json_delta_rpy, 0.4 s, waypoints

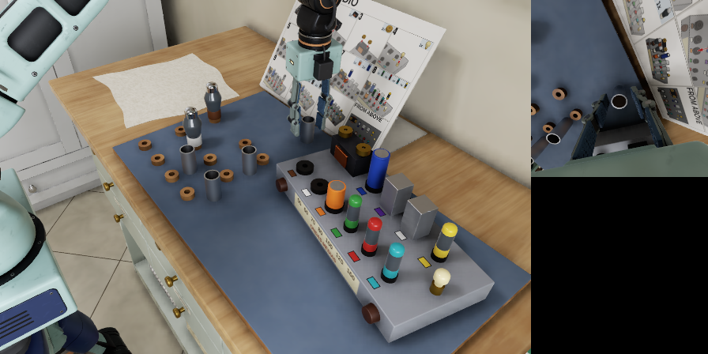R 658 68 65, 0 0 -100, 98 -21 0, 50. Base. Camera 117 -523 600, 44 61 -66, 81 -59 0

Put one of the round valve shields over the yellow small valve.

{"arm": {"grip": 0.00}}
